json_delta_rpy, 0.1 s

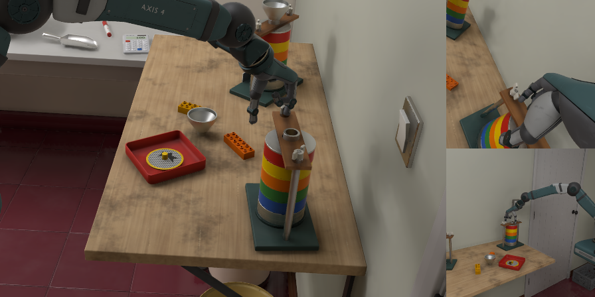R 592 451 234, 0 0 -100, 78 63 0, 45, tips 15 3 124, 16 82 126, 7 44 74. Base. Camera 654 -562 815, -13 82 -55, 98 19 5

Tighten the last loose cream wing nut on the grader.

{"arm": {"position": {"x": -4.1, "y": 4.8, "z": 9.2}, "rotation": {"roll": -0.1, "pitch": 0.0, "yaw": 0.5}, "grip": 0.58, "thumb": {"thumb_x": 0.0, "thumb_y": -4.6, "thumb_z": 0.0}, "index": {"index_x": -0.6, "index_y": 8.8, "index_z": 0.0}}}
